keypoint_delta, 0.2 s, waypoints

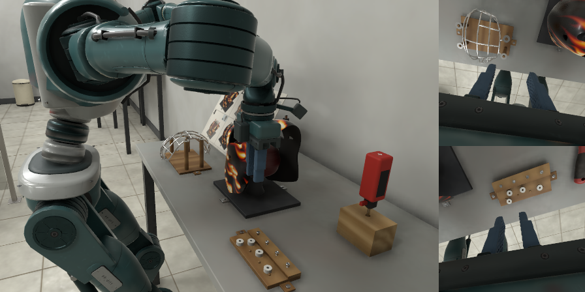R 80 294 627, 1 100 -1, 33 -1 -94, 25. L -67 190 1039, 0 100 0, 37 0 -93, 52. Base. Camera 489, 1 35 94, 100 -2 0

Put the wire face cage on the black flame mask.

R501553502500500502503500503 L485535534500501500498501499 B500500500
